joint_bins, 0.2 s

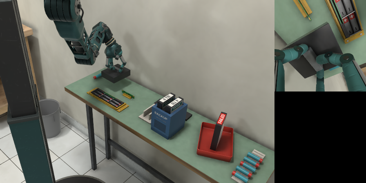R joints -63 28 74 -41 -102 -95, 350 367 125, 0 0 -100, -85 52 0, 37, tips 0 -38 152, 0 0 139, -36 21 152. Torso joints 786. Base. Camera -1 -1007 927, 28 78 -56, 95 -32 3

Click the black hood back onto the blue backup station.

137 120 169 123 110 99 38 128 128 128 127 127 127 128 128 128 128 128 128 128
